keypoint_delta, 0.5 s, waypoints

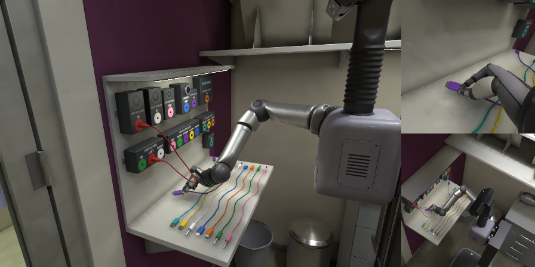R -86 502 855, -71 70 -6, -9 0 100, 0, tips 12 29 106, 14 43 105, 5 37 56, -8 34 50. Base. Camera 534, -1 30 96, 100 4 0

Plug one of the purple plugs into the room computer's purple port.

R508460502495496506498498507t501512497i501493497m500500500r500501500 B500500500
